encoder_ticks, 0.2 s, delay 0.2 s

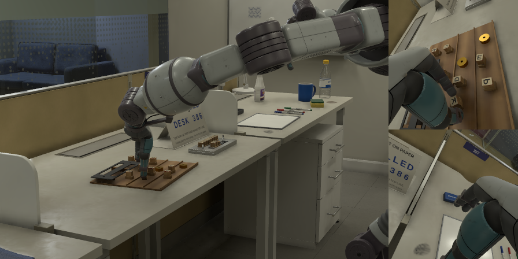R joints 77 55 -34 129 52 -97 51, 648 -248 288, 0 0 -100, 100 0 0, 119, tips 21 -14 152, 30 130 154, 6 130 155. L joints 100 82 -96 84 128 -46 -70, 635 603 35, 1 1 -100, -64 77 0, 13, tips 21 -34 153, 23 -81 155, 9 -54 93. Torso joints 421. Base. Camera -602 2032 555, 58 -79 -20, -81 -59 0
2925,2677,1656,3517,2635,942,2626,119,21,-14,152,30,130,154,6,130,155,3189,2982,961,3002,3502,1524,1246,13,21,-34,153,23,-81,155,9,-54,93,421,0,0,2048

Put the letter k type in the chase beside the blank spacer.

2925,2677,1656,3517,2635,942,2626,119,21,-14,152,30,130,154,6,130,155,3188,2982,961,3002,3502,1524,1246,5,21,-40,153,24,-74,155,9,-54,93,421,0,0,2048
